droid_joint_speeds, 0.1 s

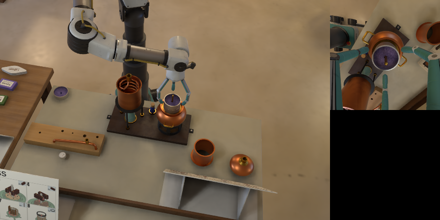R joints 80 17 -100 90 -100 77 -84, 453 58 228, 0 0 -100, 93 -36 0, 95, tips 0 -54 200, 47 27 200, -46 27 199. Torso joints 486. Base. Camera 1334 -332 1365, -57 23 -79, 31 95 6

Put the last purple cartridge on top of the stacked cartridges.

[0.31, 0.12, 0.15, 0.23, 0.23, 0.28, -0.05, 0.45, 0.000, 0.000, 0.000, 0.000, 0.000, 0.000, 0.000, 0.000, 0.000, 0.000, 0.000, 0.000, 0.00]
